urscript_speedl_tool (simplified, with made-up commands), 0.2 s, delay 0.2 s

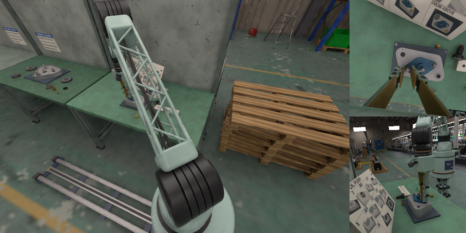R -405 758 999, 0 100 0, 93 0 -36, 22. Base. Camera 859, 0 72 70, 100 0 0

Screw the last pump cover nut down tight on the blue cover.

speedl(in_tool([0.000, 0.000, 0.000, 0.00, 0.00, 0.00]), a=5)
rq_move(255)
set_base([0.000, 0.000, 0.00])
